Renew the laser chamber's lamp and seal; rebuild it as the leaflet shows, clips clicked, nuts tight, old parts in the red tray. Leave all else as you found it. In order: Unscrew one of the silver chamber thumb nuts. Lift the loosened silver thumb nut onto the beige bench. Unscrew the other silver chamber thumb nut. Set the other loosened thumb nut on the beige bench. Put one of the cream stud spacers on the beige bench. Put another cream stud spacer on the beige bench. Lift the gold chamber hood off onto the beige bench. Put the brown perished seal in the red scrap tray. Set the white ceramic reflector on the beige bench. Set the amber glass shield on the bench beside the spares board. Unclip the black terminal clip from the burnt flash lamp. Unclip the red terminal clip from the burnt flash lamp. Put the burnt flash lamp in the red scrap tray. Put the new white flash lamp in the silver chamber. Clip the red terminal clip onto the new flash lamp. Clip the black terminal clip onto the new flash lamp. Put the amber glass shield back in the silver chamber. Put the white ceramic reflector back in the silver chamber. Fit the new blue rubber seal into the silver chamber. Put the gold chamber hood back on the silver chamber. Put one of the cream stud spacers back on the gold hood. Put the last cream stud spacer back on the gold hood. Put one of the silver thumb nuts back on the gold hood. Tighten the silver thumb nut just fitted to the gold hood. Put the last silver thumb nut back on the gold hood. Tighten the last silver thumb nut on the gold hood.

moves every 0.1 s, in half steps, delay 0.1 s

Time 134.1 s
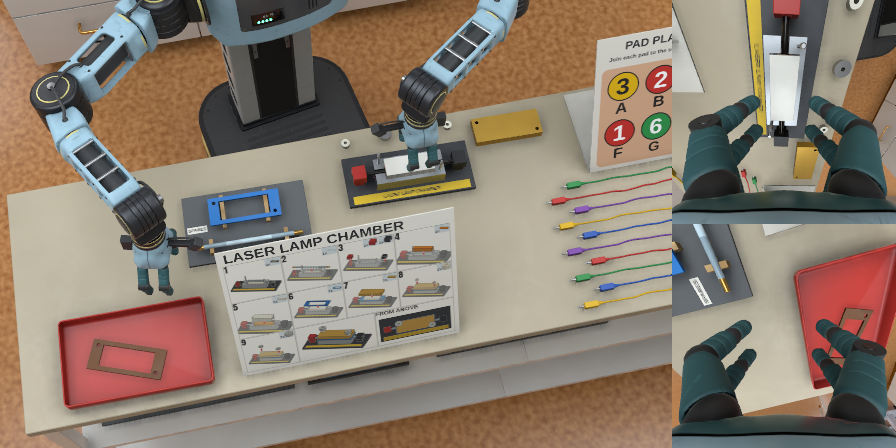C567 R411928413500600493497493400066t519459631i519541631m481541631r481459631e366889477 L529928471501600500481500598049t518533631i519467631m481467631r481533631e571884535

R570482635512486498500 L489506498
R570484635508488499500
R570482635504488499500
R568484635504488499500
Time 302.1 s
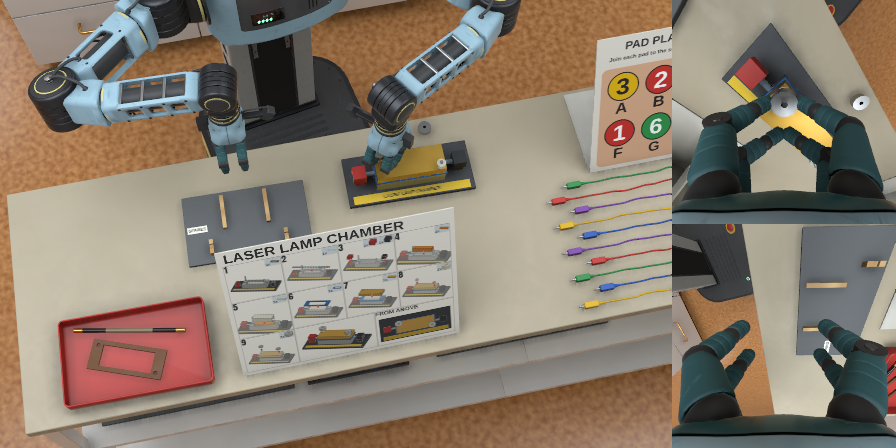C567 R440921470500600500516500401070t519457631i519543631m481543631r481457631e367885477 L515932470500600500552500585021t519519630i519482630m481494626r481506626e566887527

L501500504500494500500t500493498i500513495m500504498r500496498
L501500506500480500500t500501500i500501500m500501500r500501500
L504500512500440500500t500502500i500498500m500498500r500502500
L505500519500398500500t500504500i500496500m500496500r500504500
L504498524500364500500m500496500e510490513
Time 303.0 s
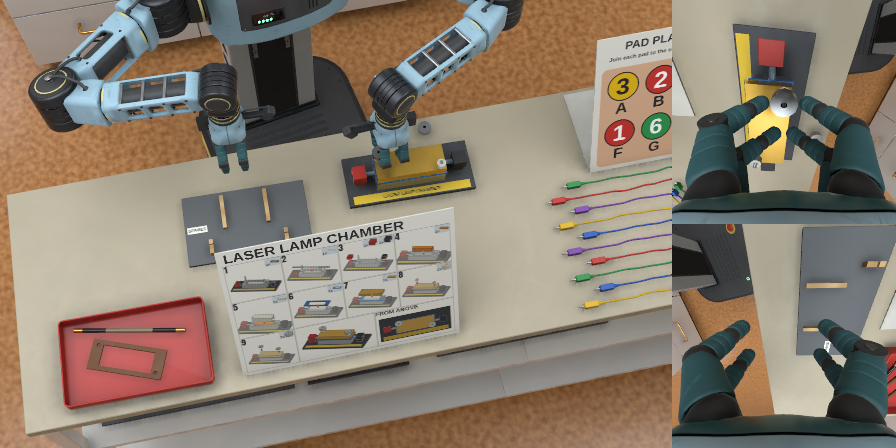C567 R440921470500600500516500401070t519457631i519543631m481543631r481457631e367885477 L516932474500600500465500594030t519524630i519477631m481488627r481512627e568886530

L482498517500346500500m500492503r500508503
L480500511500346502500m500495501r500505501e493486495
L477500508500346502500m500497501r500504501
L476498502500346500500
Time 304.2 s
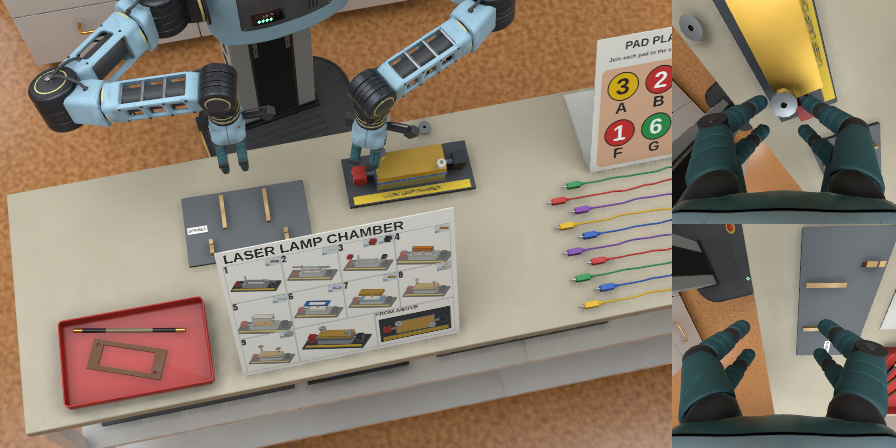C567 R440921470500600500516500401070t519457631i519543631m481543631r481457631e367885477 L507932473500600501495501400034t519525631i519475631m481475631r481525631e562879525

L509498480498346498500
L516500483500346498500
L518498487500346500500
L521498491500346500500
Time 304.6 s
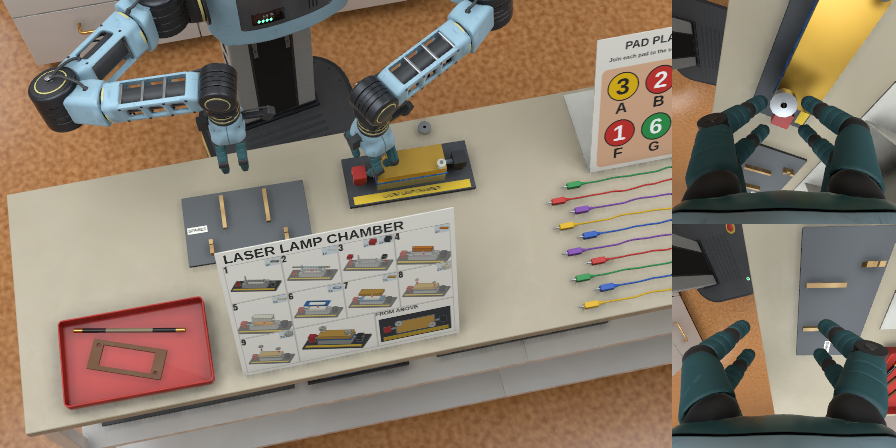C567 R440921470500600500516500401070t519457631i519543631m481543631r481457631e367885477 L508932469500600500566500425034t519525631i519475631m481475631r481525631e561878525

L523498494500346500500
L524500500500346500500e506482511
L523498504498354500500
L517498505500394500500
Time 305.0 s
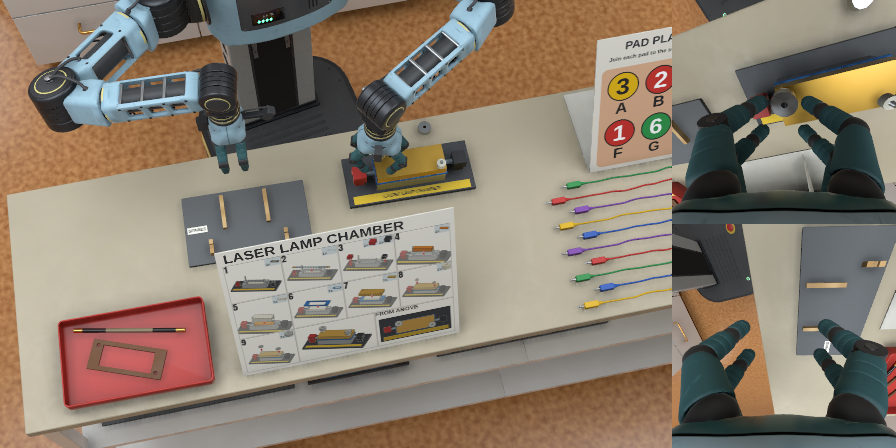C567 R440921470500600500516500401070t519457631i519543631m481543631r481457631e367885477 L512932468500600500599500514034t519525631i519475631m481475631r481525631e562875527

L509498505500442500500
hold
hold
hold
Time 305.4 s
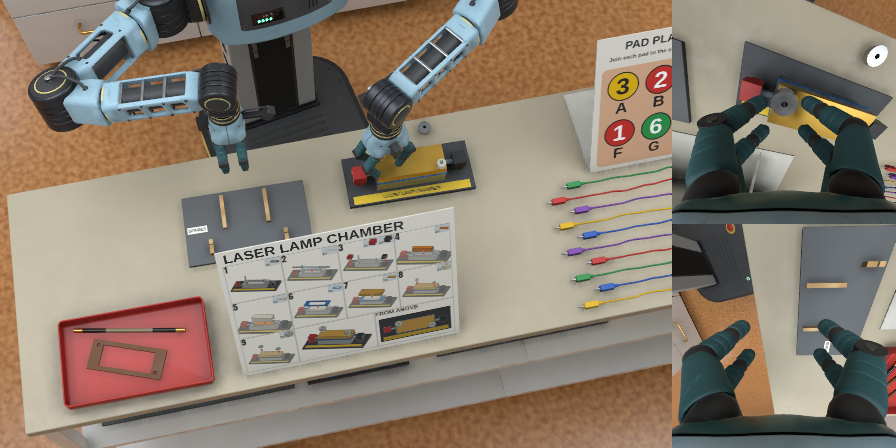C567 R440921470500600500516500401070t519457631i519543631m481543631r481457631e367885477 L514932468500600500588500547034t519525631i519475631m481475631r481525631e562874527

hold
Lt500495500i500506500m500505500r500495500
L500500502500502500500
L500500502500504500500t500495500i500506500r500495500
L500500502500508500500t500495500i500506500m500505500r500495500
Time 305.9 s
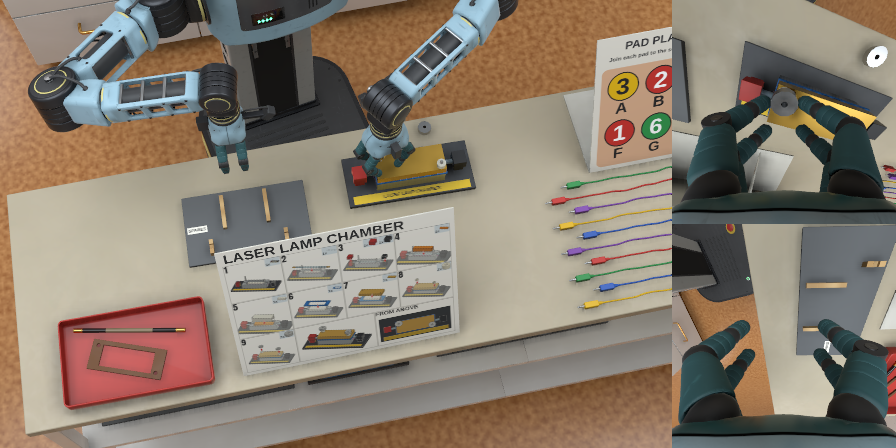C567 R440921470500600500516500401070t519457631i519543631m481543631r481457631e367885477 L514932468500600500588500547025t519521631i519479632m481479631r481521631e562874527

L498500500498518500500t499500500i500501499r500495500
L496500501498532500500t500499500i500503499m500501500r500499500
L490500500500570500500t500493498i500513496m500508497r500491497
L482498501500608500500t500486495i500522492m500517493r500483493
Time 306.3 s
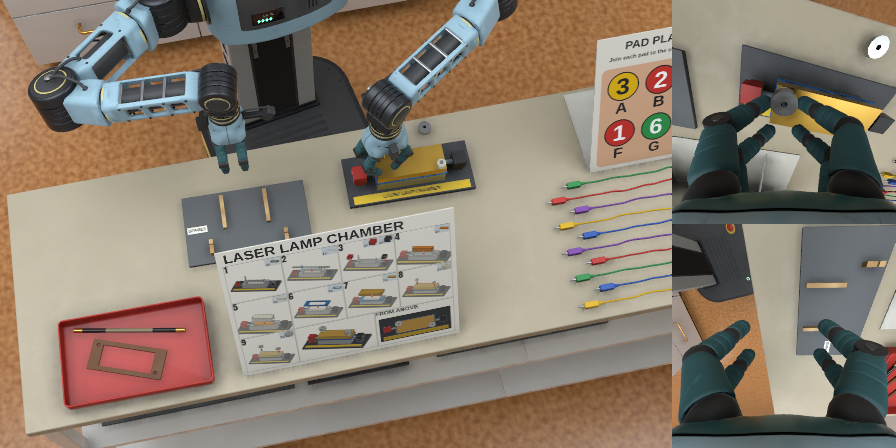C567 R440921470500600500516500401070t519457631i519543631m481543631r481457631e367885477 L513932468500600500595500531023t518520631i519480632m481483630r481516631e562875527

L478498502500636500500t500483493i500527488m500521490r500479489
L477498506500648500500r500485492
L478498512500650500500t500483494i500527488m500511495r500489495
L480498515500652500500
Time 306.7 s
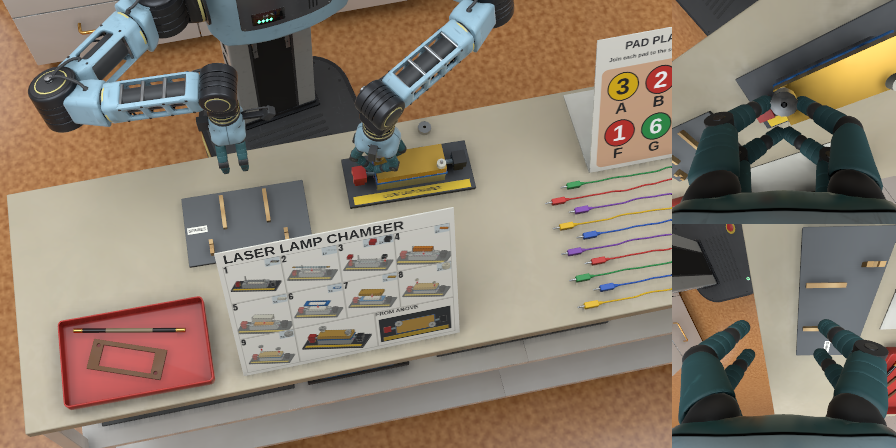C567 R440921470500600500516500401070t519457631i519543631m481543631r481457631e367885477 L509932468500600500589500454021t518519631i519481631m481494626r481505626e561877525

L485498521500652500500r500489495
L490498524500652500500
L494498525500652500500e509508507
L498498527500652500500e511508508
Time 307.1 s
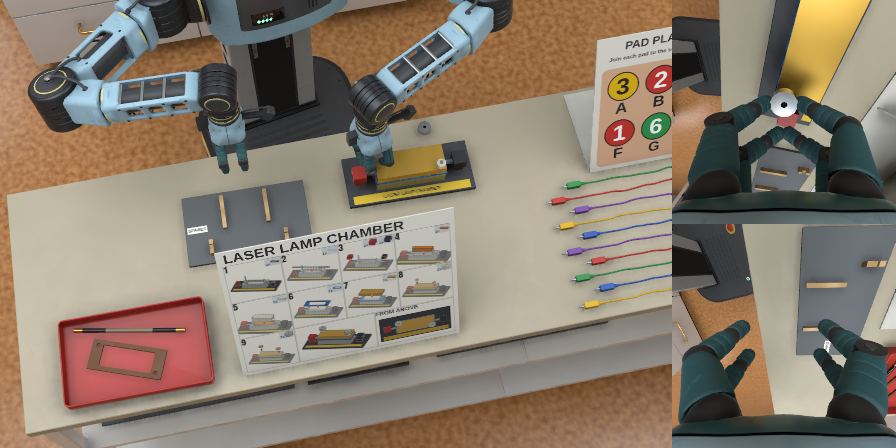C567 R440921470500600500516500401070t519457631i519543631m481543631r481457631e367885477 L507932471500600500522500403021t518519631i519481631m481494627r481505627e562880525

L504498526500652500500e514510510
L508498525500652500500e516512512
L514498522500652500500e516510514
L517498519500652500500
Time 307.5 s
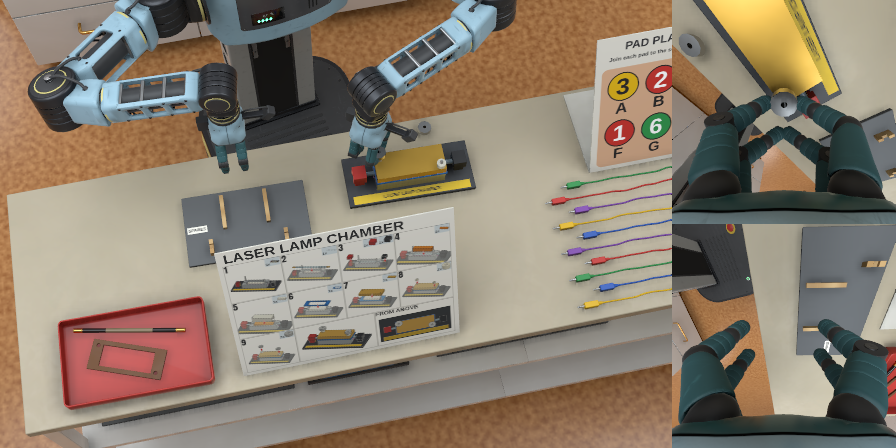C567 R440921470500600500516500401070t519457631i519543631m481543631r481457631e367885477 L507932475500600500449500414021t518518631i519481631m481494627r481505627e563881526

L521498515500652500500
L524498510500652500500
L525498504500652500500
L524498500500652500500
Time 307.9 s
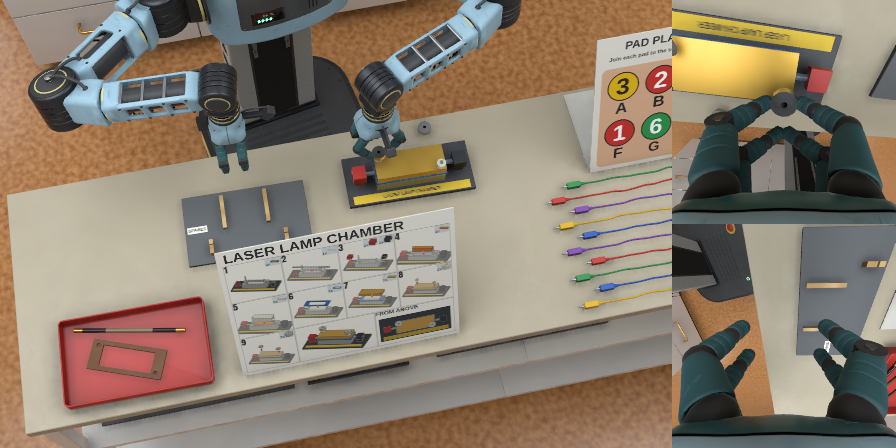C567 R440921470500600500516500401070t519457631i519543631m481543631r481457631e367885477 L511932477500600500402500482021t518519631i519481631m481494627r481505627e566883529

L523498494500652500500
L523498490500652500500
L518500485500652500500e502506502
L515500481500652500500
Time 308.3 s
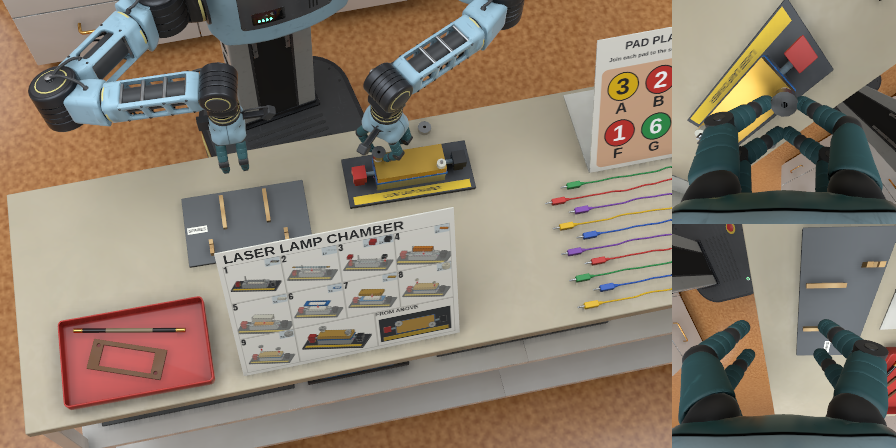C567 R441921470500600500516500401070t519457631i519543631m481543631r481457631e367885477 L514932476500600500423500563021t518519631i519482631m481494627r481505627e568885530

L509498480500652500500
L505498479500652500500
L500498478500652500500
L495498479500644500500
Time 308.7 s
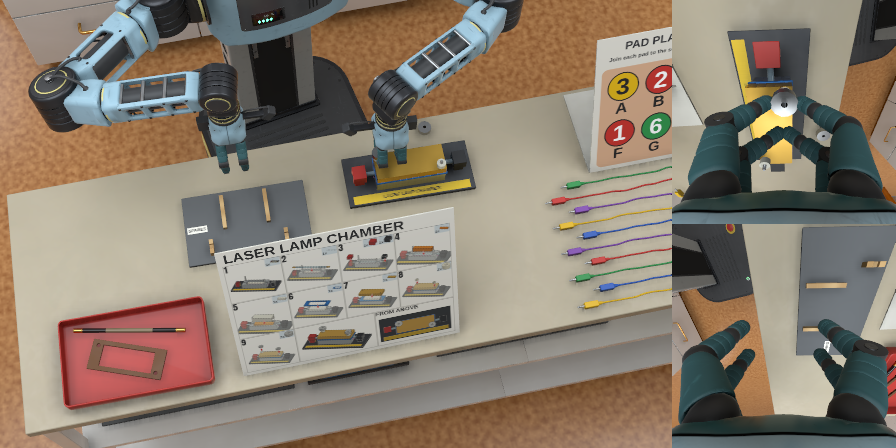C567 R440921470500600500516500401070t519457631i519543631m481543631r481457631e367885477 L516932473500600500498500600021t518519631i519482631m481494627r481505627e567886529

L495498485500604500500
L497498492498558500500
hold
hold
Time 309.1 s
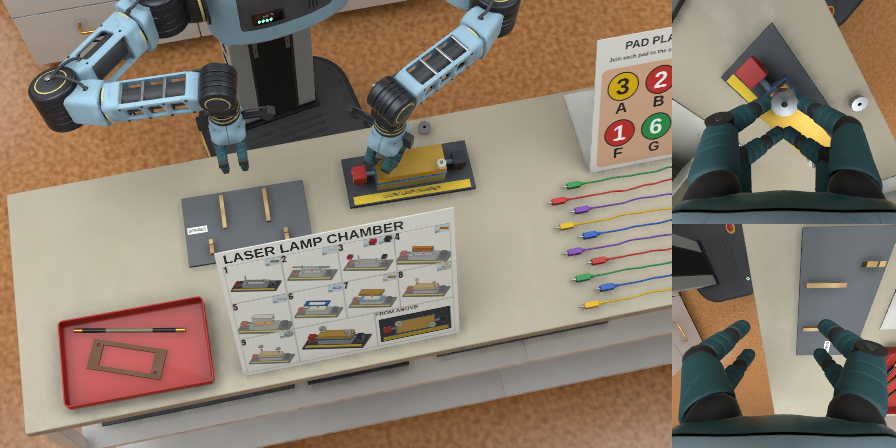C567 R440921470500600500516500401070t519457631i519543631m481543631r481457631e367885477 L516932470500600500551500586021t518519631i519482631m481494627r481505627e565887527

L500498502
hold
L500498502500496500500t500491497i500514495m500506497r500494497
L501498504500490500500t499500500i500499500m500501500r500501500
L501498508500462500500t500502500i500498500m500498500r500502500
L505500515500418500500t500504500i500496500m500496500r500504500e508492509
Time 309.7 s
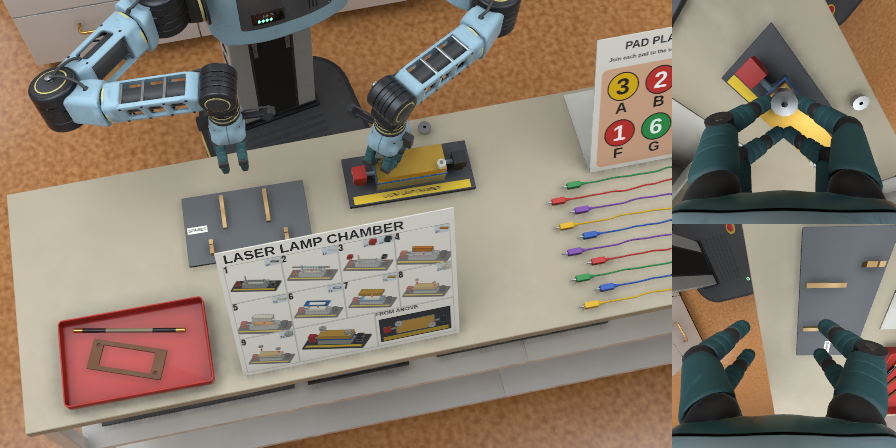C567 R440921470500600500516500401070t519457631i519543631m481543631r481457631e367885477 L516932470500600500551500586022t518520631i519481632m481494627r481506627e566887527

L503500522500378500500t501507500i500494500m500489502r500511502e510488513
L502500526500356500500m500487503r500514503
L496498527500348502500t500501500i500497500m500488503r500513503
L492498526500346502500m500491502
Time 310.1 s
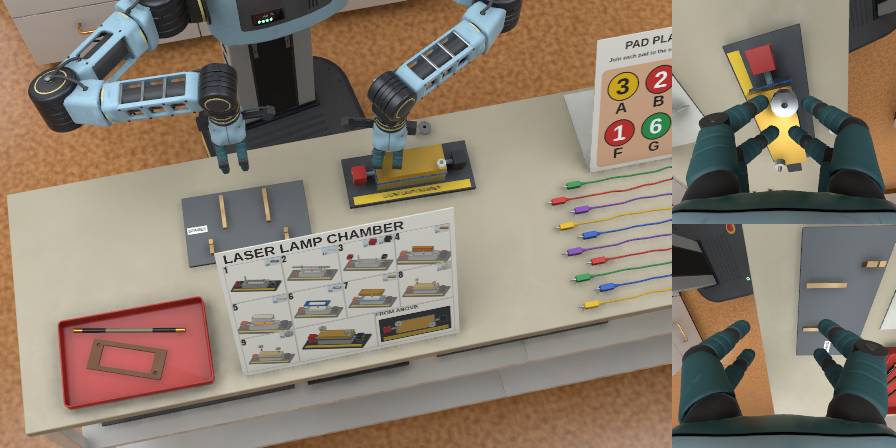C567 R440921470500600500516500401070t519457631i519543631m481543631r481457631e367885477 L516933473500600500497500600035t519526631i519475632m481485629r481515629e567886529

L487498522500346500500i500500499r500505501
L483500519500346500500
L480500515500346500500
L477500510500346500500e493484495
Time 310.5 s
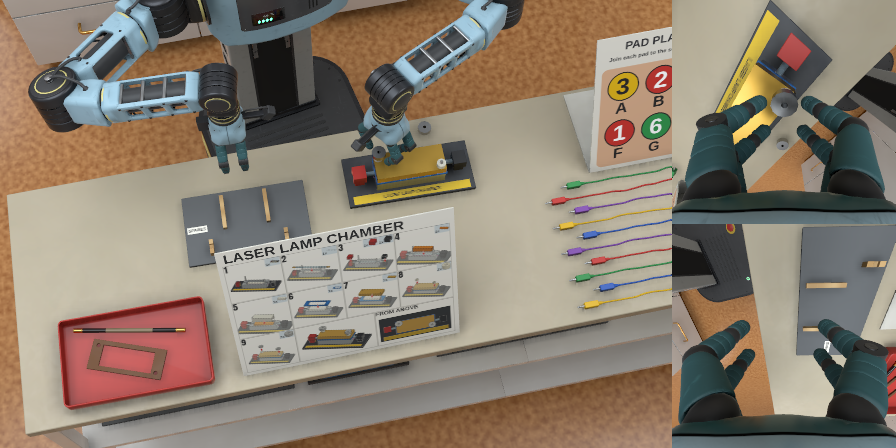C567 R440921470500600500516500401070t519457631i519543631m481543631r481457631e367885477 L514932476500600500415500553034t518525631i519475631m481476631r481524631e568885530

L477498506500346500500m500499500r500501500
L476498500500346500500
L477498494500346500500
L480500489500346502500
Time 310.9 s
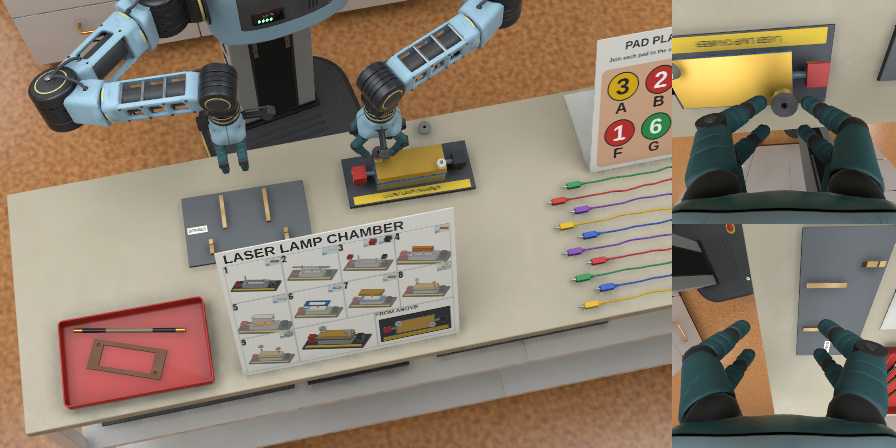C567 R440921470500600500516500401070t519457631i519543631m481543631r481457631e367885477 L510932477500600500402500479034t518525631i519475631m481476631r481524631e566883529

L481500485500346500500
L487500482498346500500
L491498481498346500500
L497498478498346500500e484486488
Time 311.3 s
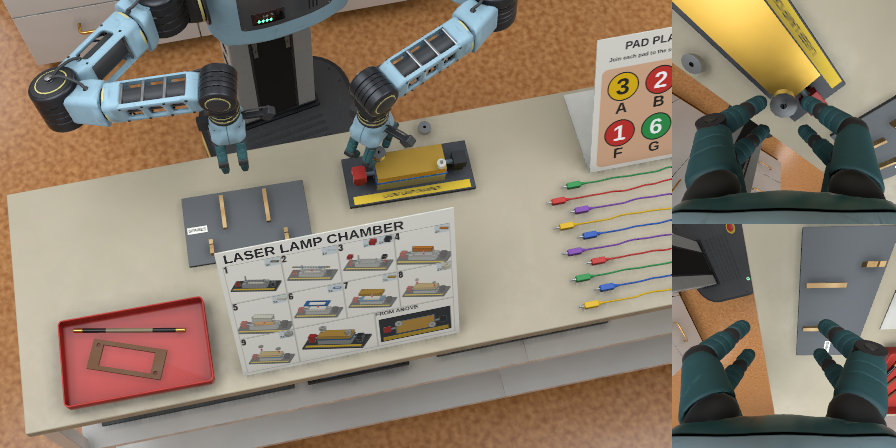C567 R440921470500600500516500401070t519457631i519543631m481543631r481457631e367885477 L507933474500600500453500412034t518525631i519475631m481475631r481525631e563881526

L503498479500346500500e487484492
L507498479500346500500e487484492
L511498482500346500500e491488495
L516500483500344500500e496486501
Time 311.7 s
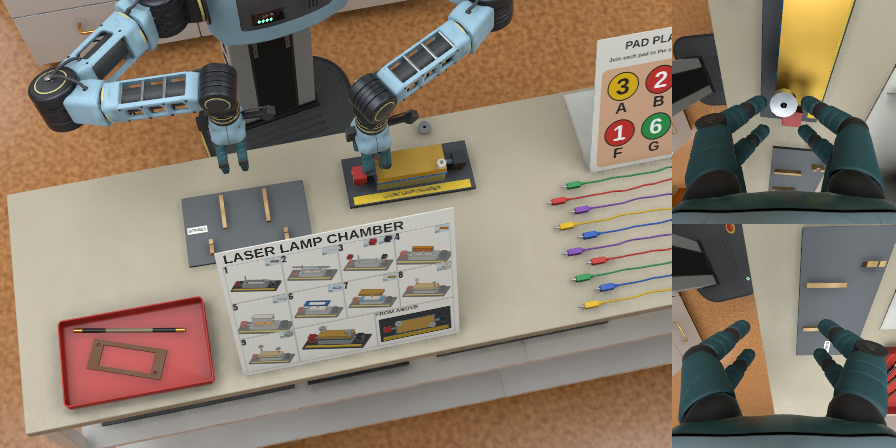C567 R440921470500600500516500401070t519457631i519543631m481543631r481457631e367885477 L507932471500600500538500408034t518525631i519475631m481475631r481525631e561879525

L520500489500346500500
L523498492500346500500
L524498498500346500500
L525498502500346500500
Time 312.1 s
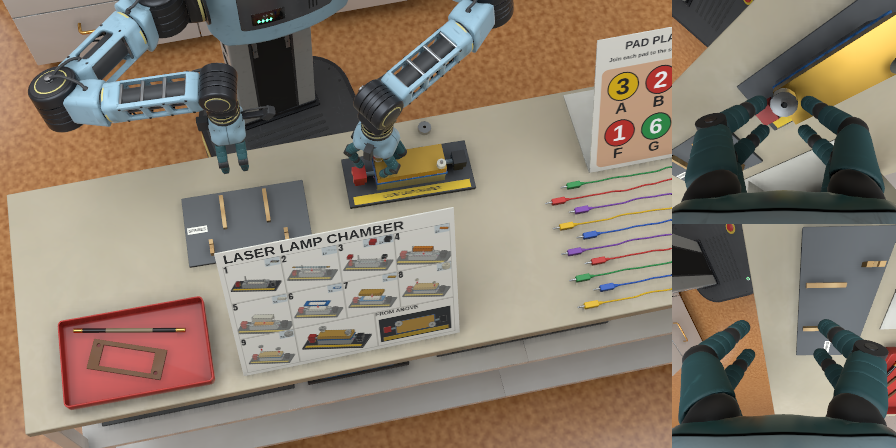C567 R440921470500600500516500401070t519457631i519543631m481543631r481457631e367885477 L510933468500600500596500470034t518525631i519475631m481475631r481525631e561877525

L521498505500372500500
L513500506500418500500
hold
hold
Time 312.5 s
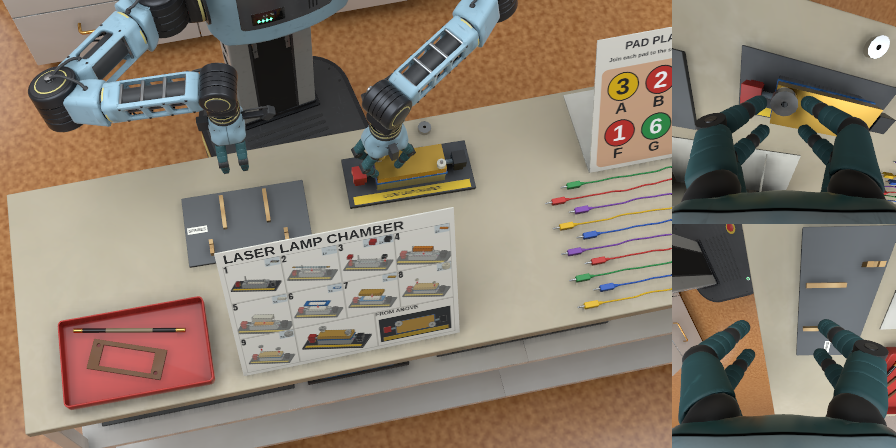C567 R440921470500600500516500401070t519457631i519543631m481543631r481457631e367885477 L513932468500600500590500543034t518525631i519475631m481475631r481525631e562875527

L500498502
hold
Lt500494499i500505500m500505500r500496500
Li500510500m500509500
L500498502500502500500t500495500i500504500m500504500r500496500
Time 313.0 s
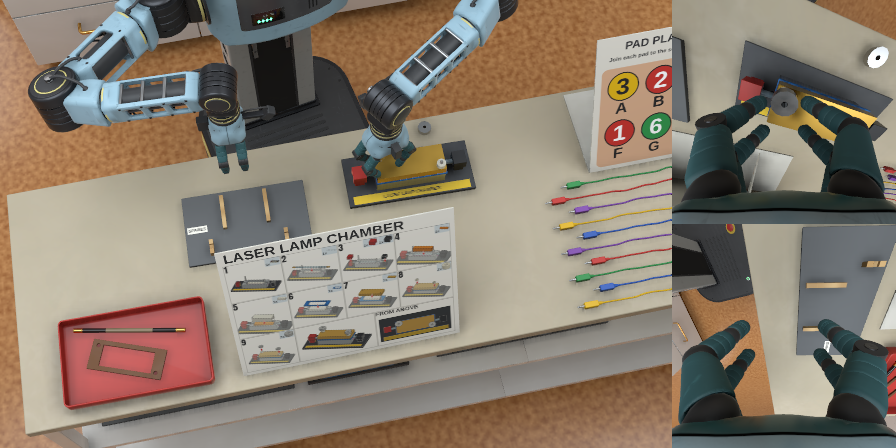C567 R440921470500600500516500401070t519457631i519543631m481543631r481457631e367885477 L514932468500600500588500548032t518524631i519475631m481476631r481524631e563875527

L500500502500506500500t500501500i500505500m500504500r500496500
L498500502500510500500i500499500m500503500r500496500
L498500500498518500500r500496500
L496498501498532500500t500497499i500505498m500503499r500497499
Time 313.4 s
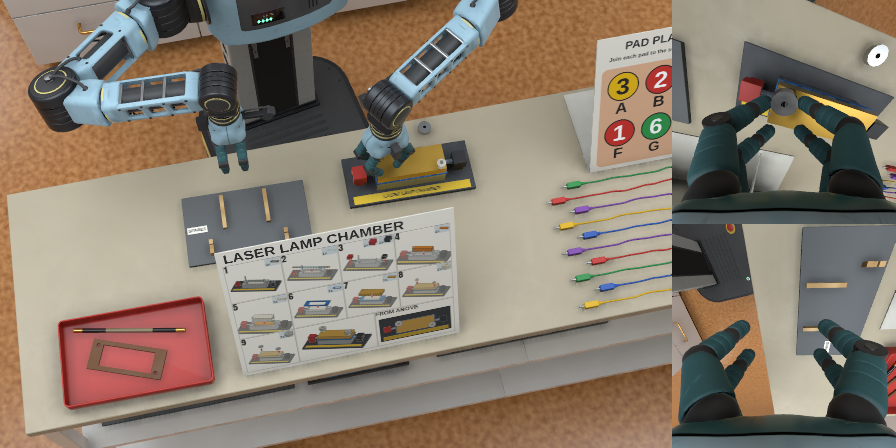C567 R440921470500600500516500401070t519457631i519543631m481543631r481457631e367885477 L514932468500600500589500546025t518522631i519480631m481482631r481519631e562875527

L490498500500568500500t500490497i500515495m500511496r500489496
L482500501500606500500t500485495i500523491m500519492r500481492
L478500503500636500500t500485495i500525489m500519491r500481491
L477498508500648500500t500484495i500526489r500487494
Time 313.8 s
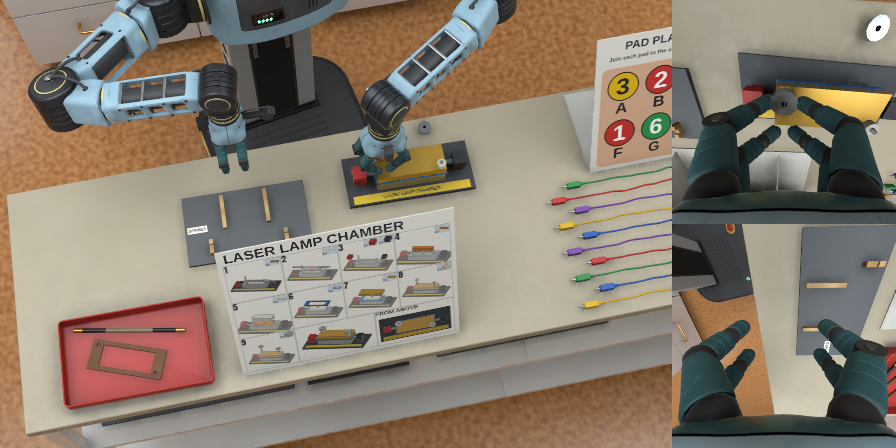C567 R440921470500600500516500401070t519457631i519543631m481543631r481457631e367885477 L512933468500600500599500515022t518519630i519481631m481493627r481509627e562876526

L478498514500652500500i500525489
L481500517500652500500e497510494
L485500521500652500500e502508500
L490500524498652500500e504508501
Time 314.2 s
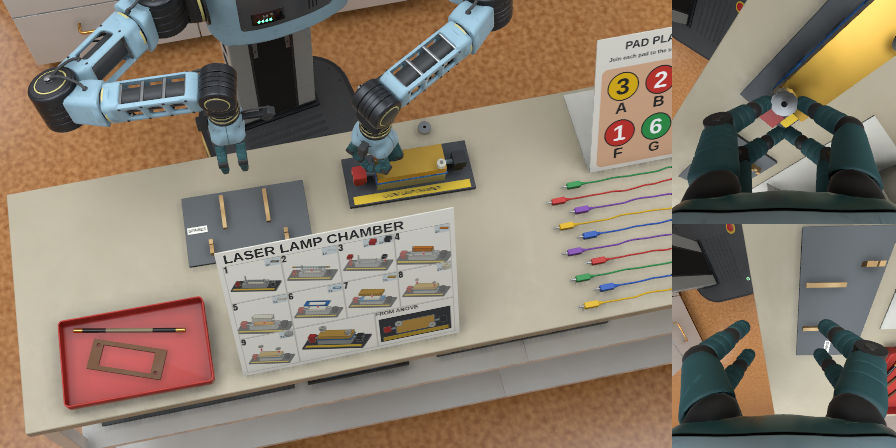C567 R440921470500600500516500401070t519457631i519543631m481543631r481457631e367885477 L508933469500600500577500436021t518519631i519482631m481495626r481506627e561878525

L494498525500652500500
L498500527500652500500
L504500526500652500500
L510498525500652500500
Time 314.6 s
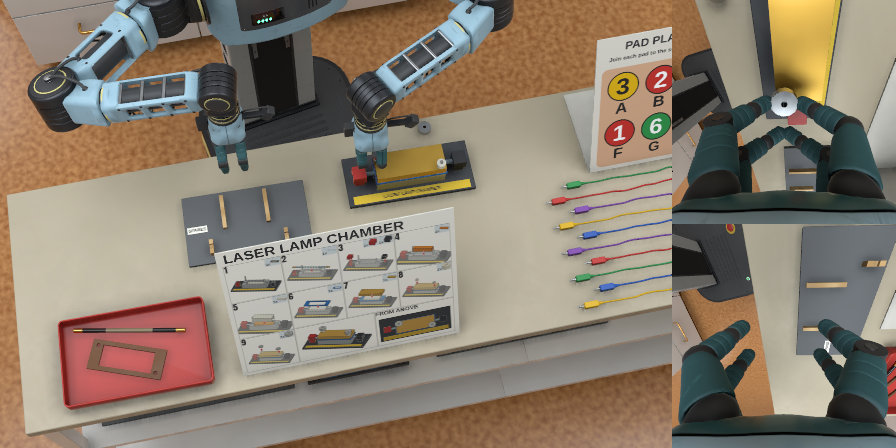C567 R440921470500600500516500401070t519457631i519543631m481543631r481457631e367885477 L507933472500600500501500400021t518519631i519481631m481495626r481506627e562880525

L514500522500652500500
L519500519500652500500
L521500515500652500500
L524500510500652500500e514508514
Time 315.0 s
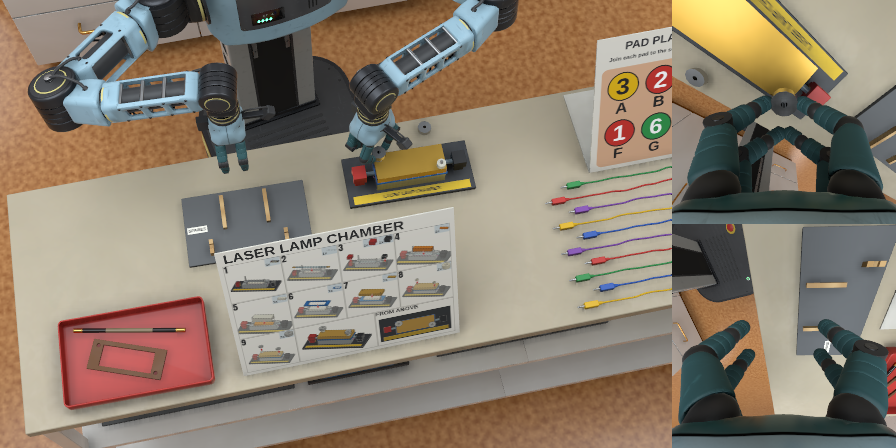C567 R440921470500600500516500401070t519457631i519543631m481543631r481457631e367885477 L508933476500600500425500434021t518519631i519481631m481495626r481506627e565882527

L525500504500652500500
L524498500500652500500
L523498494500652500500
L522500488500652500500
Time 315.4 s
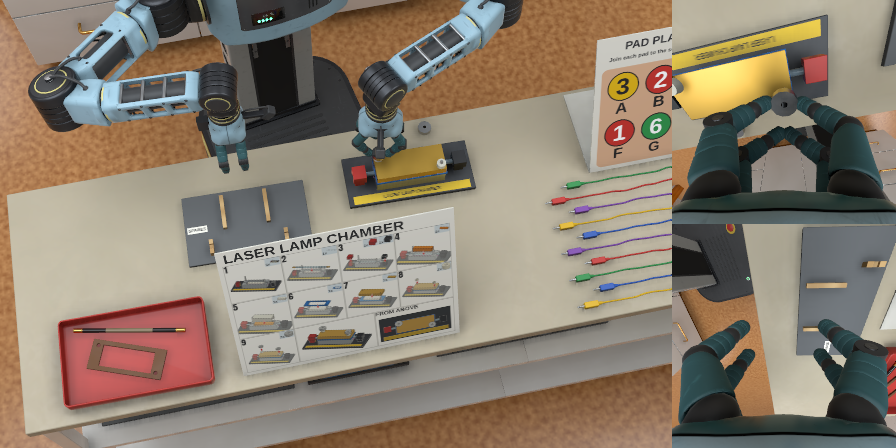C567 R440921470500600500516500401070t519457631i519543631m481543631r481457631e367885477 L512933477500600500401500515021t518519631i519481631m481495626r481506627e567884530

L518500485500652500500
L515500481500652500500
L509500478500652500500e492502491
L504500477500652500500
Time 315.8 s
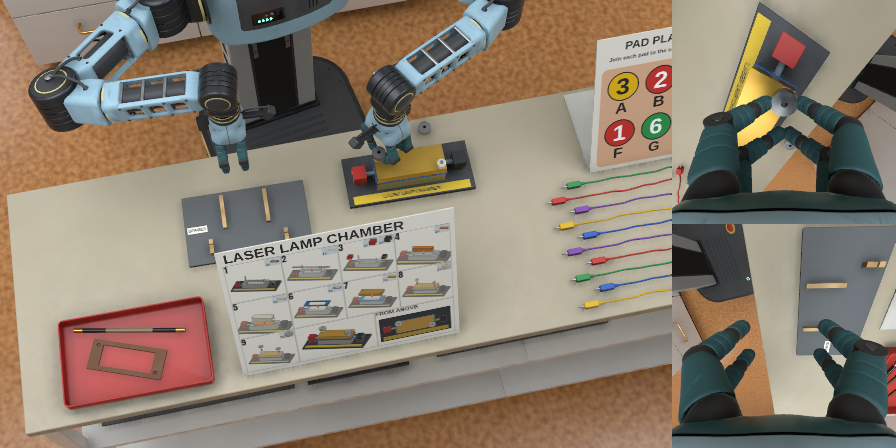C567 R441921470500600500516500401070t519457631i519543631m481543631r481457631e367885477 L515933475500600500447500585021t518519631i519482631m481495626r481506627e568886530

L498498478498652500500
L495498479498644500500
L494498487498604500500
L495498493500558498500
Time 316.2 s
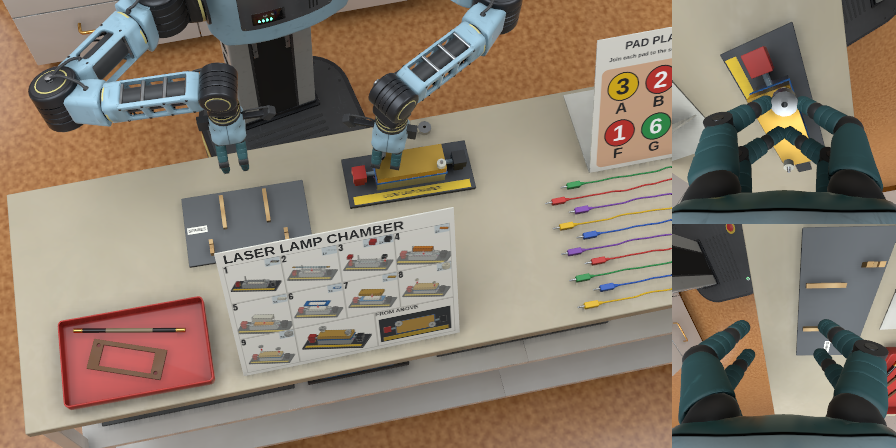C567 R441921470500600500516500401070t519457631i519543631m481543631r481457631e367885477 L516933471500600500529500596021t518519631i519482631m481495626r481506627e566887528

hold
L500500502500506500500t500487495i500522491m500507497r500493497
L500500502t500485494i500524490m500509495r500491495
Lt500486495i500522491m500507496r500493496
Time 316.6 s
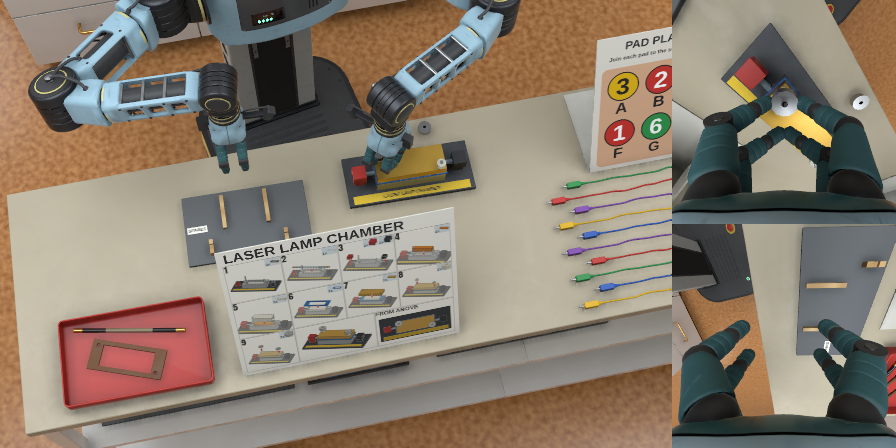C567 R440921470500600500516500401070t519457631i519543631m481543631r481457631e367885477 L515933470500600500552499585021t518519631i519482631m481495627r481506627e565887527

Lt500491497i500515495m500501500r500499500
L500498502500496500500t500496499i500507498
L501498504500490500500t500499500i500501500m500501500r500499500
L501498508500462500500t500502500i500498500m500499500r500501500
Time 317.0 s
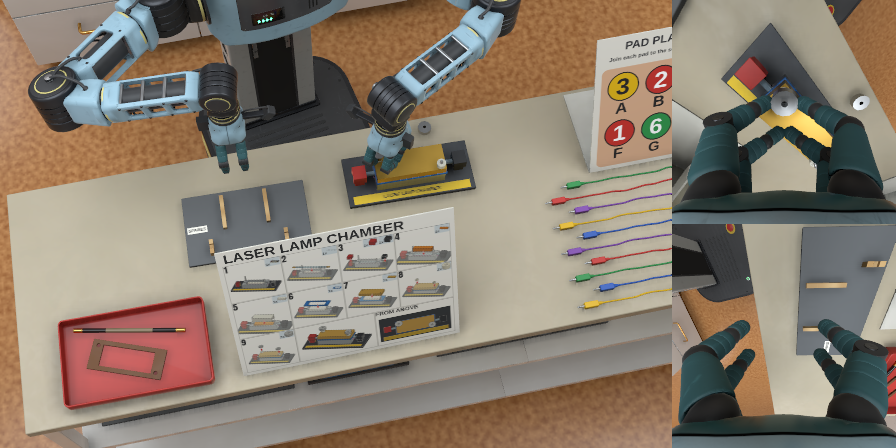C567 R440921470500600500516500401070t519457631i519543631m481543631r481457631e367885477 L516933470500600500551500586023t518520631i519481631m481494627r481507627e566887527

L505500515500418500500t500504500i500496500m500496500r500504500
L503500522500378500500t500506499i500494499m500488501r500511501
L502500526500356500500t500505500i500496500m500486503r500513503
L496498527500348500500t500501500m500488503r500512503e510490513
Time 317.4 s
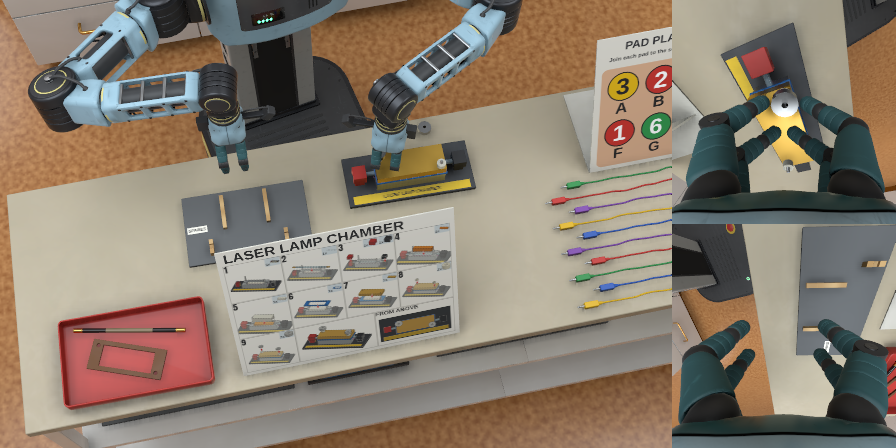C567 R440921470500600500516500401070t519457631i519543631m481543631r481457631e367885477 L516933472500600500508500600032t518525630i519476631m481487628r481514628e567887528

L492498526500346500500m500492502r500508502e508486511
L487498522500346500500m500495501r500505501
L483500519500346500500
L480500513500346500500m500498501
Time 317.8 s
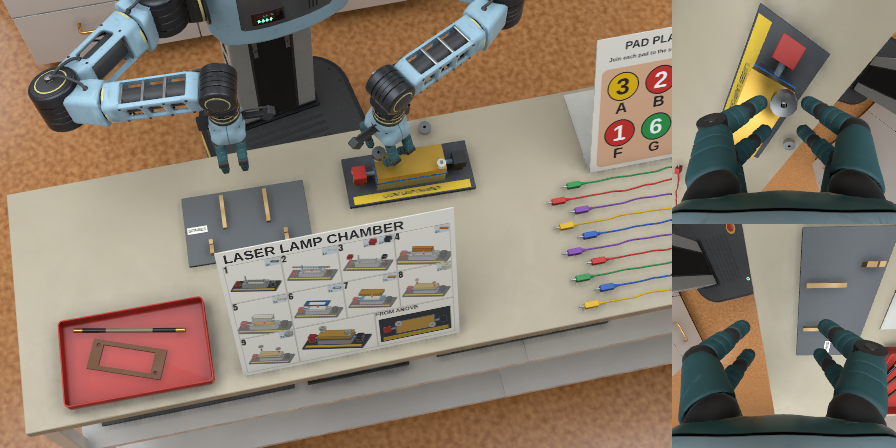C567 R440921470500600500516500401070t519457631i519543631m481543631r481457631e367885477 L515933476500600500429500570034t518525631i519475631m481477631r481523631e568885530

L477500510500346500500
L476498504500346500500m500499500
L476498500500344500500e488486490
L477498496500346500500e484484486
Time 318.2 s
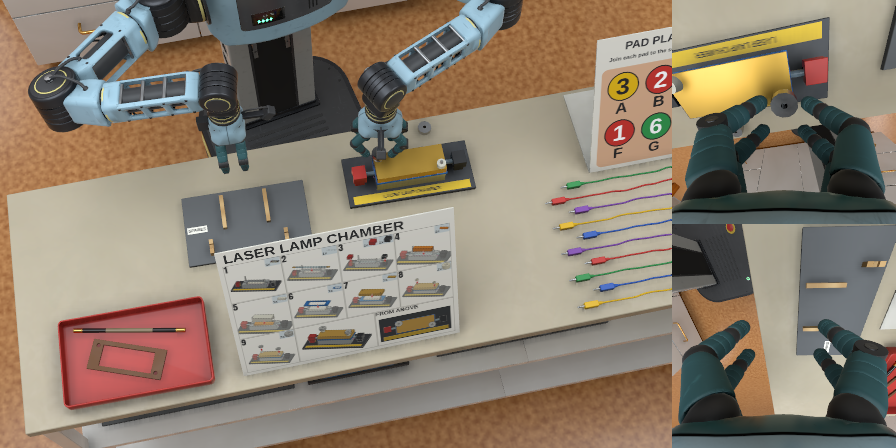C567 R440921470500600500516500401070t519457631i519543631m481543631r481457631e367885477 L511933477500600500400500490034t518525631i519475631m481475631r481524631e567884529

L480498491500346500500e481484485
L482500487500346500500e481486485
L487500482500346500500
L491500479500346500500
